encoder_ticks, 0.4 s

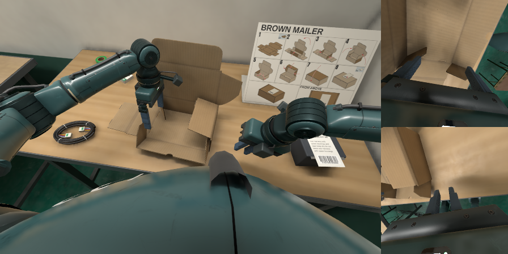R joints 81 49 -104 126 66 -57 89, 368 -99 107, 16 32 -93, -8 -94 -34, 22. L joints 56 35 -61 87 69 -103 -49, 466 197 90, -17 0 -99, -98 7 17, 109. Torso joints 436. Base. Head 9 54. Camera 98 10 554, 58 10 -81, 16 -99 0
2969,2601,870,3479,2799,1398,3056,22,2686,2445,1358,3040,2835,875,1486,109,436,0,0,2048,2154,2664

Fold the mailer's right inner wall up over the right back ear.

3028,2298,878,3374,2834,1169,3224,22,2682,2428,1346,2997,2844,864,1472,110,435,0,0,2048,2154,2663
